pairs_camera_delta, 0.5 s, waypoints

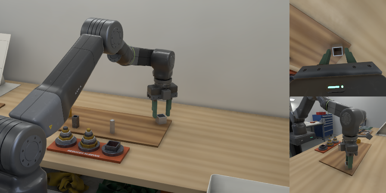R 66 69 1536, -3 93 37, 93 -11 36, 46. Base. Camera 1476, 3 -93 -37

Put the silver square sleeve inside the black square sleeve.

position x=+0 y=+11 z=+5 grip=-23 | base forward=+1 left=+0 turn_left=-0.1
